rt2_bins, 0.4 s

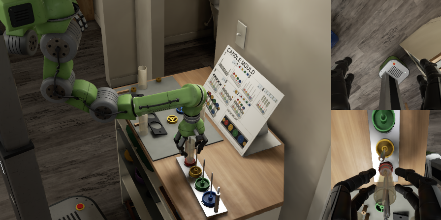R 436 -421 91, 1 0 -100, -97 26 -1, 35, tips 18 -26 147, 18 25 146, -18 25 146, -18 -26 146. L 363 479 249, 0 0 -100, 61 -79 0, 126, tips 18 74 147, 18 -74 147, -18 -74 147, -18 74 147. Base. Camera -302 -1359 1200, 44 66 -61, 83 -55 0

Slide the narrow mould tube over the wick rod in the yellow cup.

0 131 137 186 131 128 123 186 128 128 128 128 128 128 128 128 128 128 128 128 128 128 128 128 128 128 0 128 128 128 128 128 128 128 128 128 128 128 128 128 128 128
